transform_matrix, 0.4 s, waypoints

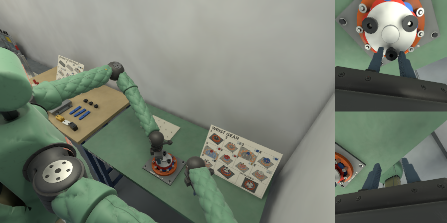R 529 -398 182, 0 0 -100, -33 -94 0, 48. L 552 -95 97, 0 0 -100, -55 -84 0, 34. Base. Camera 122 -678 1159, 50 55 -67, 73 -69 -3
right matrix: 0.944 -0.331 -0.002 0.529 -0.331 -0.944 0.003 -0.398 -0.003 -0.003 -1.000 0.182; gripper: 0.048
left matrix: 0.835 -0.550 -0.001 0.552 -0.550 -0.835 0.004 -0.095 -0.003 -0.003 -1.000 0.097; gripper: 0.034
base: 0.000 0.000 0.000

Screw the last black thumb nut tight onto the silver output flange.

right matrix: 0.944 -0.331 -0.003 0.529 -0.331 -0.944 0.003 -0.398 -0.004 -0.002 -1.000 0.182
left matrix: 0.947 0.322 0.000 0.552 0.322 -0.947 0.005 -0.095 0.001 -0.005 -1.000 0.096
